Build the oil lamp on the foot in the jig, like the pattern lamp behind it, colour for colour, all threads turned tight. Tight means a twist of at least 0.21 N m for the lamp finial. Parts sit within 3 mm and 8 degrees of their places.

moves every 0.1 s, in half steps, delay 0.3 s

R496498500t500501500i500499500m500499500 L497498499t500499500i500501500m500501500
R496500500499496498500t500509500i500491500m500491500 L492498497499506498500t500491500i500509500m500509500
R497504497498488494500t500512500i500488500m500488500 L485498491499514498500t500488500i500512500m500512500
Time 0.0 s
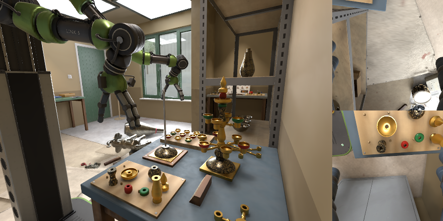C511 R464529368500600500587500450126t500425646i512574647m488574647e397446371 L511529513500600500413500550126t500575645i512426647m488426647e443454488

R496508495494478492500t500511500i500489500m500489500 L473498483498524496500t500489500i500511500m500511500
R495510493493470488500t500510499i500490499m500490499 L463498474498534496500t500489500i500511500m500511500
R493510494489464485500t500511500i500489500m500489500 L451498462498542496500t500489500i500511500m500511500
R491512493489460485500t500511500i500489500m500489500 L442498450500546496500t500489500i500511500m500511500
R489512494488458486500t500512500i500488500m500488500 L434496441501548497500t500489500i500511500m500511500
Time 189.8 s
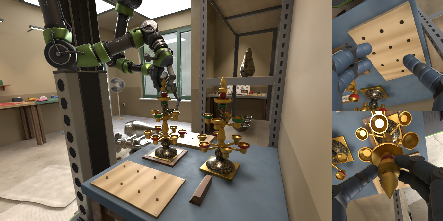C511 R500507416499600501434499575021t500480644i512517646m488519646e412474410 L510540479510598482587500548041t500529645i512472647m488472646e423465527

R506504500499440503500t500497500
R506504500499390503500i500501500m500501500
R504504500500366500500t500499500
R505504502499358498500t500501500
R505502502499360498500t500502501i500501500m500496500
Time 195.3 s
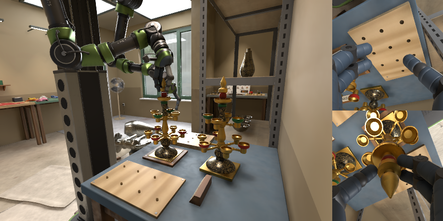C511 R500508416499600500438499578026t500478645i512520645m488522646e413474411 L510540479510598482588500548041t500529645i512472647m488472646e423465527

R505502502501492497500t500504499i500499500m500499500
R504504500500560500500t500510497i500496498m500496498
R504504498500610500500t500514495i500493496m500493497
R504504498499634498500t500512496m500492497
R504502498497642499500t500512496i500492497m500491497
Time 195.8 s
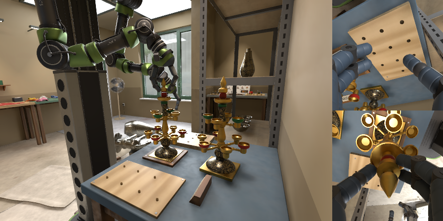C511 R500508416499600500402499521026t500477646i512519647m488520647e405475408 L510540479510598482587500548041t500529645i512472647m488472646e423465527

R504502498497640499500t500509497i500494498m500493498
R504502498497618499500t500503499i500498499m500498499
R504502500497582499500t500499500i500501500m500501500
R504502500498510501500t500497500i500502500m500502500
R506502500498440501500
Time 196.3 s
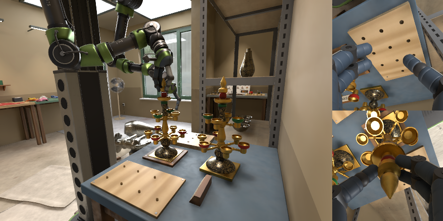C511 R500508415499600501450499587021t500480644i512518645m488520646e414474411 L510540479510598482587500548041t500529645i512472647m488472646e423465527

R507502501500390500500
R505502502500366500500
R505502502500358500500
R505502502499360498500t500502501i500498501m500497501
R507502501501384497500t500503501m500496501
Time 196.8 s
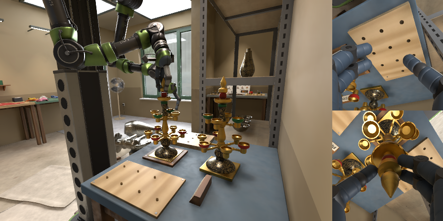C511 R500508415499600500454500589027t500478645i512521646m488522646e415474411 L510540479510598482588500548041t500529645i512472647m488472646e423464527

R507504501500414496500t500500501i500501500m500499500
R507504501501448497500t500504498i500498499m500498498
R504504500499474498500t500508496i500495498m500494497
Rt500510495i500493497m500492497
Rt500507497i500494498m500494498
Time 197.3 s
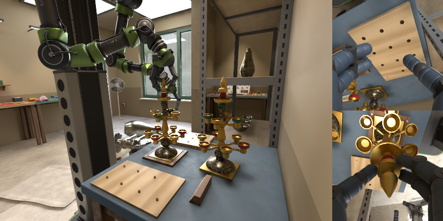C511 R500508416499600500402499518025t500478646i512520646m488521647e405475408 L510540479510598482587500548041t500529645i512472647m488472646e423465527

Rt500506499i500495499m500494499
hold
R504502500500506500500
R503504501500544500500i500494499
R502504499500586500500
R502504499500620500500
